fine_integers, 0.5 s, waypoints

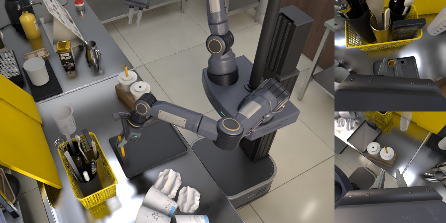R 418 -419 1136, 40 36 -84, 68 -74 0, 30. L 690 81 952, 52 -10 -85, -18 -98 0, 15. Base. Camera 831 863 2009, -27 -60 -75, -90 43 -2
41828,-41859,113622,-26415,-10298,-7749,2994,69001,8063,95178,29628,-2673,8410,1503,0,0,0

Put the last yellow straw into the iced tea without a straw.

41835,-41861,113616,-26413,-10297,-7750,2994,68969,7990,96440,29622,-2683,8420,1002,11,-14,5
